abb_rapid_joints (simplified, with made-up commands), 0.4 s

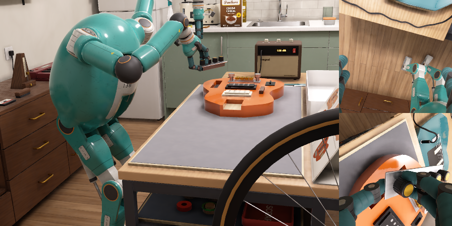R joints 88 50 -39 115 87 -78 6, 467 17 994, 13 60 -79, 23 75 61, 18, tips 0 -17 145, 12 17 145, -12 18 145. L joints 77 140 -49 123 -53 85 -58, 290 452 1044, 0 0 -100, 35 -94 0, 126, tips 0 75 145, 12 -74 147, -12 -74 147. Torso joints 408. Base. Camera 1099 -1616 1324, -42 86 -29, 91 42 -4
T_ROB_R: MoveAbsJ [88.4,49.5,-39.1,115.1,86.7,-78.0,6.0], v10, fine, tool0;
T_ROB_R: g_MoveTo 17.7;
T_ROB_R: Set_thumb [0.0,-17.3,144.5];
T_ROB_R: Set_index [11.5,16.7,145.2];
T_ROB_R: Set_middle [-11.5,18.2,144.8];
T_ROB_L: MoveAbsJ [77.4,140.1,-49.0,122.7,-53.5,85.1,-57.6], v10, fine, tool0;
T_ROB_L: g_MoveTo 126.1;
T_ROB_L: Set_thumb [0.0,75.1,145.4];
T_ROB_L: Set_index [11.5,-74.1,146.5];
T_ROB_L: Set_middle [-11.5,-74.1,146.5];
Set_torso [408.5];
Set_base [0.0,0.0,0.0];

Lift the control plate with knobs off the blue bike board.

T_ROB_R: MoveAbsJ [88.5,49.5,-39.0,115.6,86.6,-77.9,6.5], v300, fine, tool0;
T_ROB_R: g_MoveTo 3.1;
T_ROB_R: Set_thumb [0.0,-4.3,140.1];
T_ROB_R: Set_index [11.5,6.6,141.2];
T_ROB_R: Set_middle [-11.5,5.2,139.8];
T_ROB_L: MoveAbsJ [77.8,140.7,-49.5,122.9,-53.3,84.9,-58.1], v300, fine, tool0;
Set_base [74.6,-27.4,0.1];
